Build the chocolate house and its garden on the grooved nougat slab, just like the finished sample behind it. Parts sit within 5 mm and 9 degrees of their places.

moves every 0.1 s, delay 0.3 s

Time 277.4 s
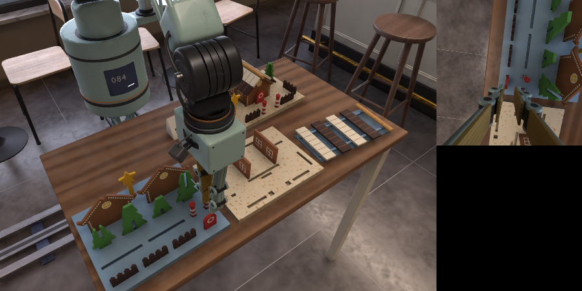C546 R495660359499600501443499582022e451502440

hold
hold
R499503500
R499507500
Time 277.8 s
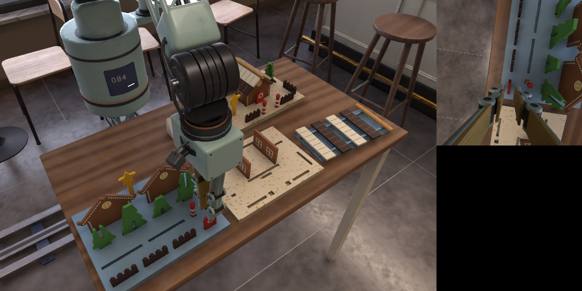C546 R494660357500600500442500582022e451503439

R499516500
R500521500
R500523500
R500519500499500499500
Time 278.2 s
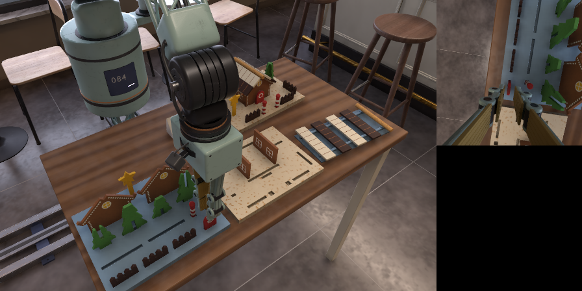C546 R494663357500600500442500582022e451504438

R500514500
R500509500
R500504500500500500500
R500502500
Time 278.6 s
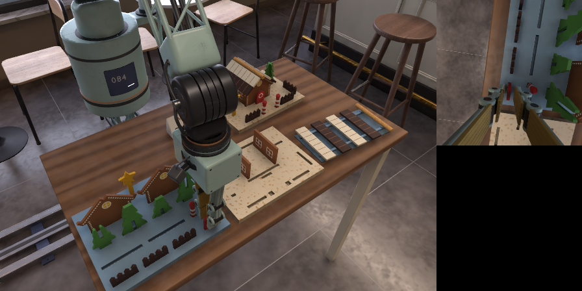C546 R494671357500600500442500582022e452508435

hold
R500501500500500500478
R500500500
hold
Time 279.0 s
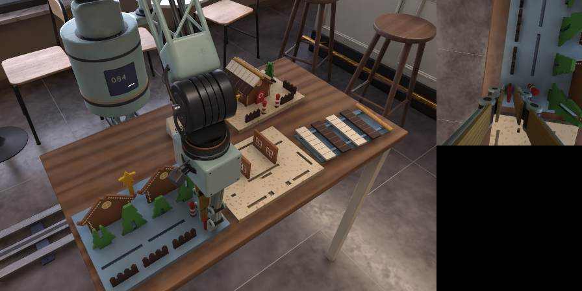C546 R494673357500600500442500582022e453509435

hold
hold
hold
hold
hold
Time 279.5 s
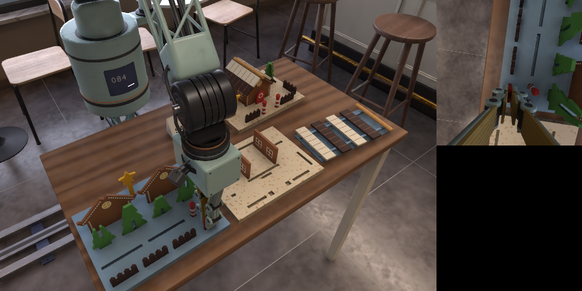C546 R494673357500600500442500582006e453509435

R500497500
R500493500
R500486500
R501482501
R505484506
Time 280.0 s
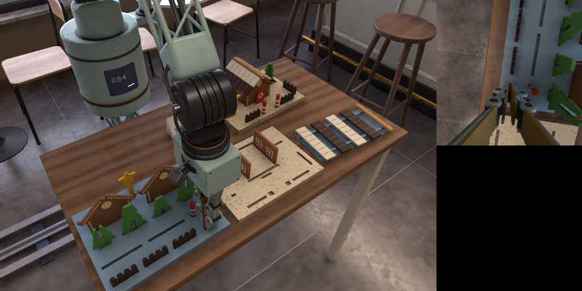C546 R494671357500600500442500582005e452508435

R511490512500500501500
R523495521500500503500
R532495530500500505500
R537496535501500507500
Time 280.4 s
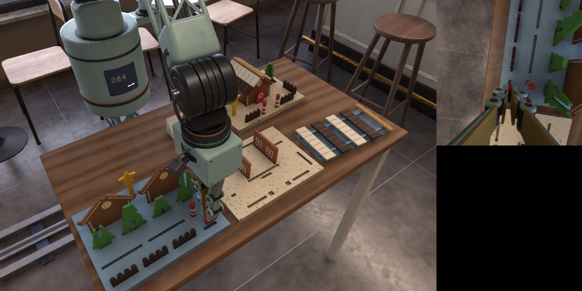C546 R496666360500600499442501582005e452504439

R538498537501501507500
R538499537501501507500
R537500537501501507500
R537500536501500506500
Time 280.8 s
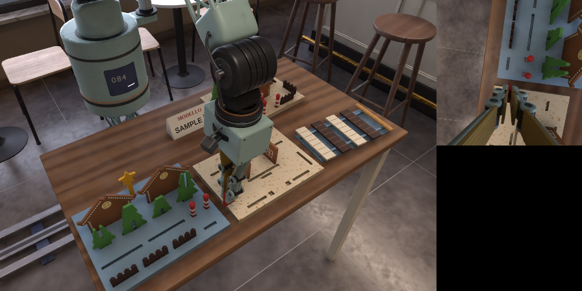C546 R510664373492600499443496582005e464504447

R536502535501500506500
R534502533501501505500
R529504529501501503500
R519504519501500501500
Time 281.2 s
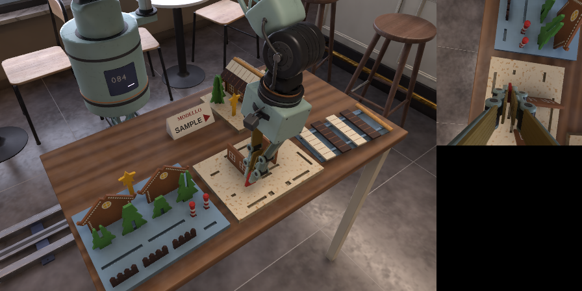C546 R525664387483599500444491582005e478506455

R510504510
R503507503
R501509500
R500508499
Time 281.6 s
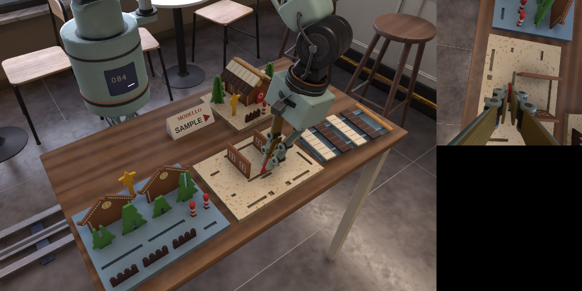C546 R534665396479598500445488583005e485509460

hold
hold
R500500500
hold
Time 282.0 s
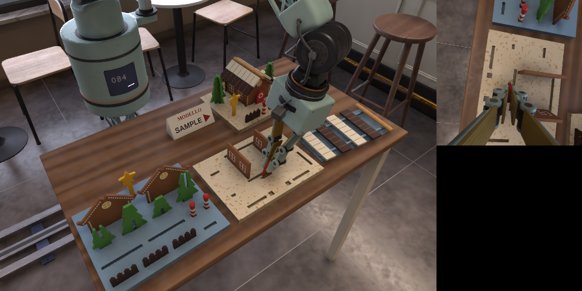C546 R535668396480598501445488583005e486510459

hold
R500501500
R499504500
R499506500
R500505500
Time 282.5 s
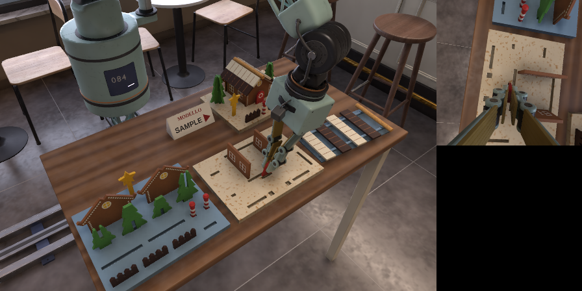C546 R535668396480598501445488583005e486510459

R501502499
R502502500
R503503501
R500502502500501497500
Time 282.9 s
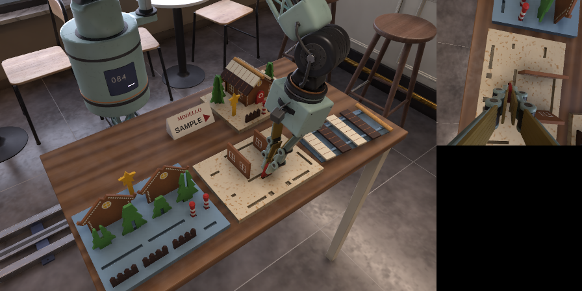C546 R534670396480598501445488583005e486511458

R497502501500500492500
R496502501500500488500
R496503501500500488500
R496503501500500491500
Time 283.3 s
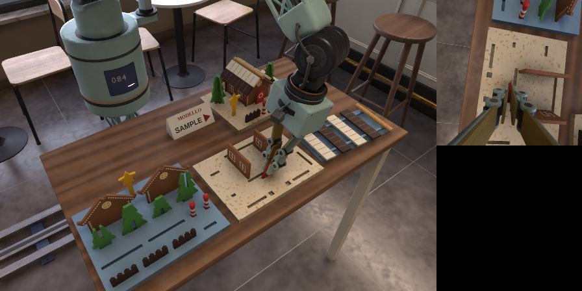C546 R534671396484599501445491583005e485510458

R497503500500500494500
R498503499500500497500
hold
R499501500501500500500
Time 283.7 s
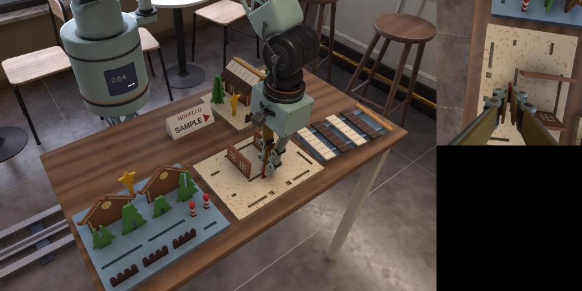C546 R533672396499600500444499583005e478504458

hold
hold
R500501500500500500516
hold
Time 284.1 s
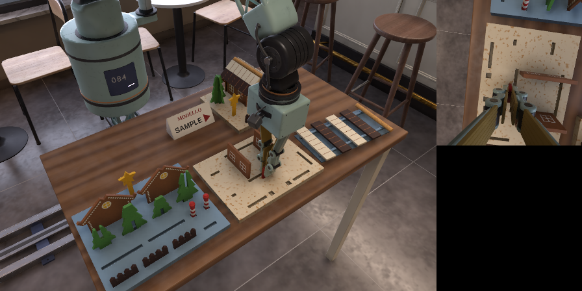C546 R533672396500600500444500583005e477504457

hold
hold
hold
hold
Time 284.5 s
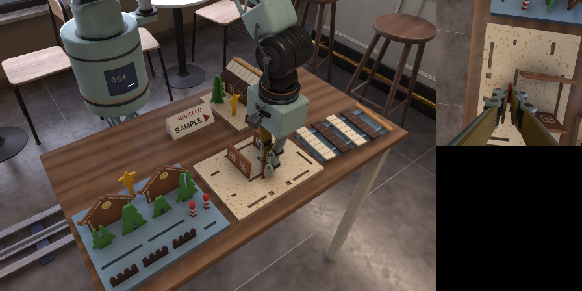C546 R533673396500600500444500583016e477504457

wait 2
R500496500
R500491500
R499483500
R499476500
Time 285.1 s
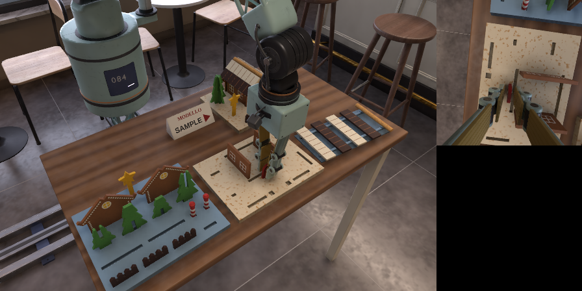C546 R533672396500600500444500583022e477504457

R495467499
R490460498
R478458495
R467462492
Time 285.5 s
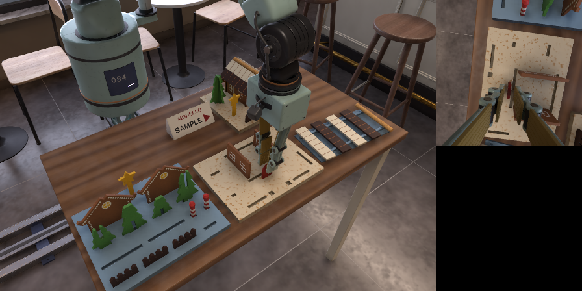C546 R532663396500600500444500583022e474498460

R455471490
R449481490501499501500
R446490488
R445495488
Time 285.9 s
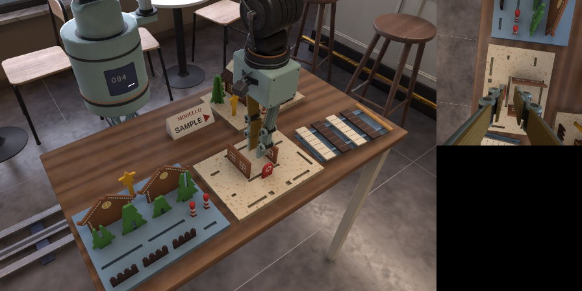C546 R519647394501600500444501583022e462487464

R444500488
R444503488500499501500
R444504488
R445504489
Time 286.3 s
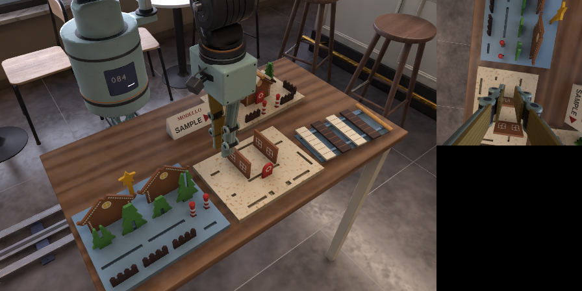C546 R497645389501600500443500582022e449481462

R452503489
R460502491
R471502494
R479501495
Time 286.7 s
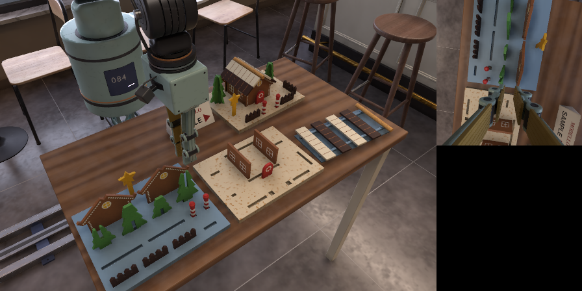C546 R475646385502600500442501582022e436478459

R488501497
R493501498
R497501500
R499500500
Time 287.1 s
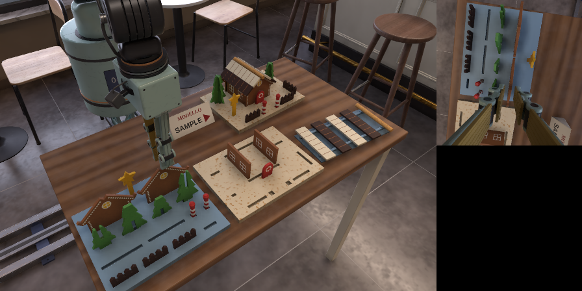C546 R466647383501600500442501582022e431477458

hold
hold
R500503500
R500506500500500501500
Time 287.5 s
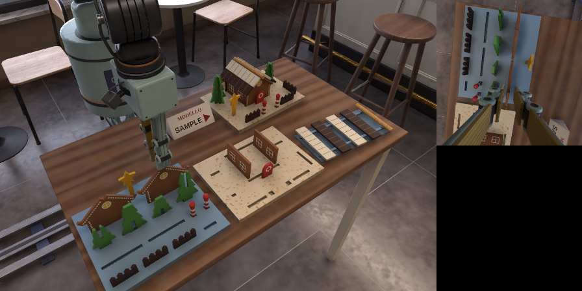C546 R465647383500600500442500582022e431477458

R501511500
R501515500
R500520500
R499523500
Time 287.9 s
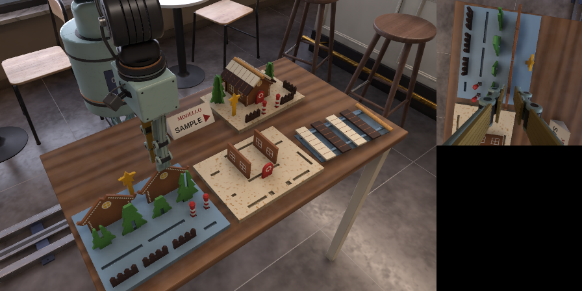C546 R465649383500600500442500582022e432478456

R500520500
R500515500
R500509500
R500507500
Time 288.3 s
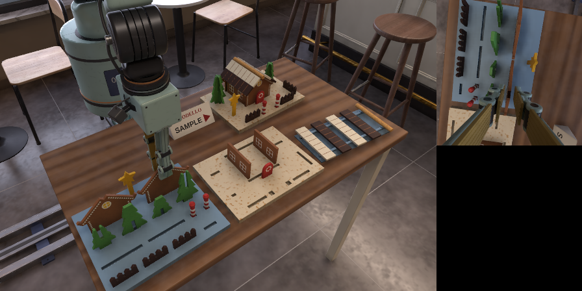C546 R465658383499600500442499582022e435483452

R500503500
R500501500
hold
R500500500500500500478
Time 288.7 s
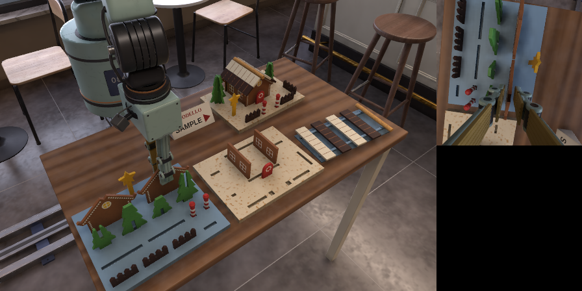C546 R465661383499600500442499582022e435484450

hold
hold
hold
hold
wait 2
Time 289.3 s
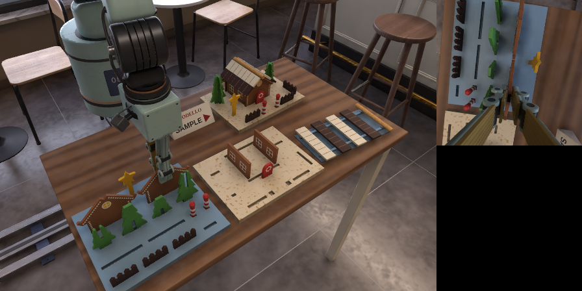C546 R465661383499600500442500582006e435484451

hold
R500496500
R500492500
R500486500
R502482501
R507480507
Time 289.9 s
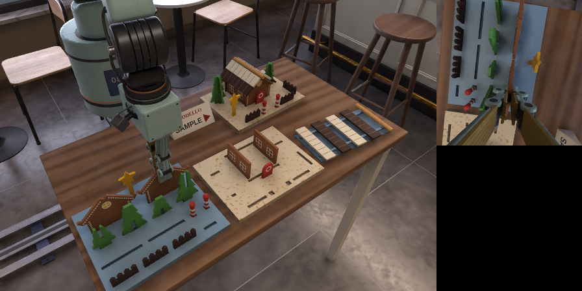C546 R465660383499600500442500582006e435484451

R515480514
R525479524499500501500
R533476532498500501500
R536473536498500500500
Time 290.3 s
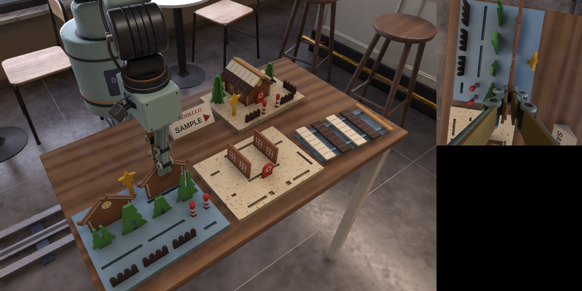C546 R467653384500600500442500582006e435479457

R537474537498500500500
R537476536499500499500
R538477537499500499500
R538480537499500499500
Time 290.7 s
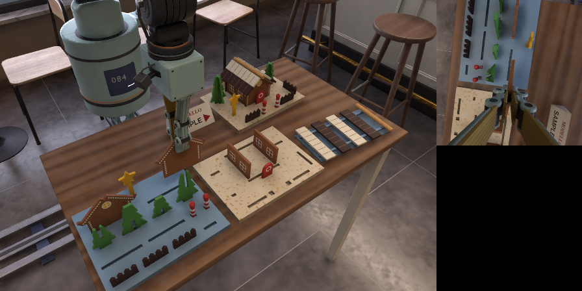C546 R480643397499600495443503582006e440471472

R539485537499501500500
R540494535
R538503531499500499500
R531516523
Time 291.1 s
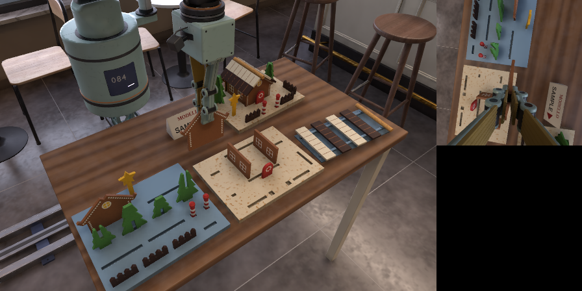C546 R496634412499600492443506582006e446466485

R524525517499500499500
R518534509
R513538504
R508535500
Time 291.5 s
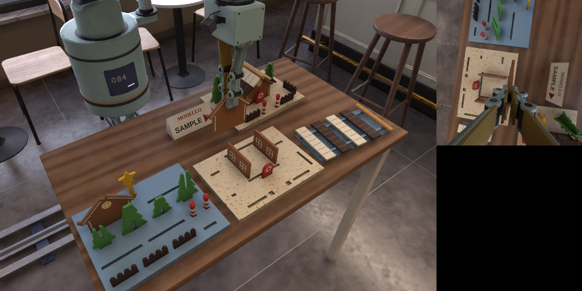C546 R510636423498599489443508582006e455468489

R505528499499500498500
R502519498
R501513498
R499507499500500500500
